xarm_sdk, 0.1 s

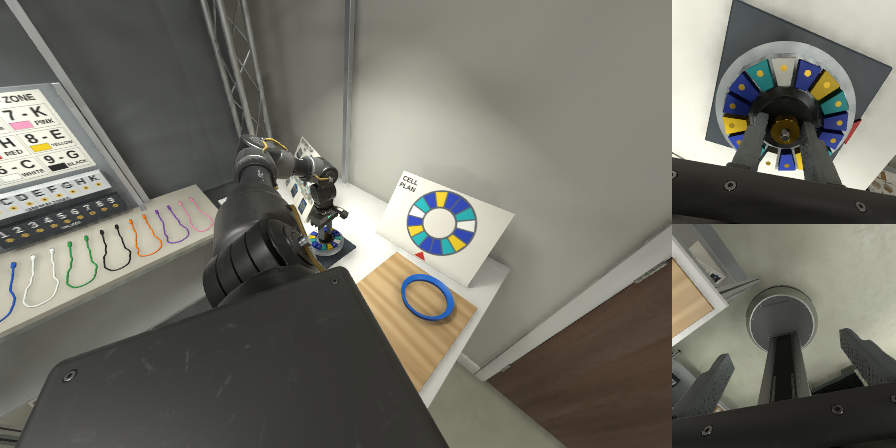R 304 -88 332, 0 0 -100, 0 -100 0, 110. L 305 713 82, 1 0 -100, -88 -47 -1, 33. Base. Head 67 41. Camera 83 78 723, 29 69 -66, 92 -39 0
right.set_servo_cartesian([304.0, -88.0, 331.9, -180.0, 0.0, -0.1])
right.set_gripper_position(850)
left.set_servo_cartesian([305.1, 712.8, 82.1, -179.4, 0.0, -62.2])
left.set_gripper_position(258)
base.move(0.0, 0.0, 0.0)
head.move(67.0, 41.1)

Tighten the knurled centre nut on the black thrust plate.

right.set_servo_cartesian([303.9, -88.2, 331.9, -180.0, 0.0, -0.1])
left.set_servo_cartesian([304.1, 712.6, 82.5, -179.4, -0.1, -59.0])
left.set_gripper_position(322)
